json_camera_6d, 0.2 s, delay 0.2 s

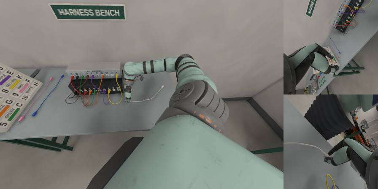R -88 40 628, -15 59 79, -7 79 -61, 2, tips 13 29 104, 13 48 106, 5 38 53. L -591 158 214, -27 60 75, 8 79 -60, 15, tips 13 -20 104, 13 -59 105, 5 -36 62. Base. Head -49 51. Camera 632, 2 -61 -79
{"right": {"position": [-0.088, 0.040, 0.628], "rotation": [0.986, 0.149, 0.081, -0.070, 0.792, -0.607], "gripper": 0.002, "thumb": [0.013, 0.029, 0.104], "index": [0.013, 0.048, 0.106], "middle": [0.005, 0.038, 0.053]}, "left": {"position": [-0.591, 0.158, 0.214], "rotation": [0.959, 0.103, 0.263, 0.080, 0.793, -0.604], "gripper": 0.015, "thumb": [0.013, -0.020, 0.104], "index": [0.013, -0.059, 0.105], "middle": [0.005, -0.036, 0.062]}, "base": [0.000, 0.000, 0.000], "head": [-0.852, 0.899]}

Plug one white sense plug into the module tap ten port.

{"right": {"position": [-0.157, 0.018, 0.650], "rotation": [0.836, 0.516, -0.189, -0.531, 0.669, -0.520], "gripper": 0.000, "thumb": [0.014, 0.044, 0.100], "index": [0.016, 0.033, 0.100], "middle": [0.005, 0.038, 0.053]}, "left": {"position": [-0.591, 0.158, 0.214], "rotation": [0.959, 0.103, 0.263, 0.080, 0.793, -0.604], "gripper": 0.015, "thumb": [0.013, -0.019, 0.105], "index": [0.013, -0.058, 0.105], "middle": [0.005, -0.037, 0.062]}, "base": [0.000, 0.000, 0.000], "head": [-0.851, 0.899]}
